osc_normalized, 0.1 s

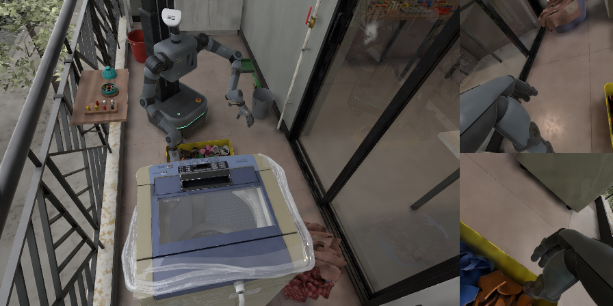R 422 -422 126, -10 9 -99, 77 -63 -14, 36, tips 17 21 124, 26 73 125, 6 73 124, -15 73 121. L 619 116 316, 0 0 -100, -100 0 0, 96, tips 17 13 122, 29 -106 123, 6 -107 125, -18 -107 121. Base. Camera 1363 -1221 1770, -33 54 -77, 79 61 9

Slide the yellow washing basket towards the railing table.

[-0.001, -0.001, -0.046, 0.000, 0.000, 0.000, 0.41, 0.000, 0.000, 0.000, 0.000, 0.000, 0.000, 0.000, 0.000, 0.000, 0.001, -0.009, 0.000, 0.000, 0.000, 0.000, 0.000, 0.000, 0.000, -1.00, 0.000, 0.000, 0.000, 0.000, 0.000, 0.000, 0.000, 0.000, 0.000, 0.000, 0.000, 0.000, 0.000, 0.000, 0.000]
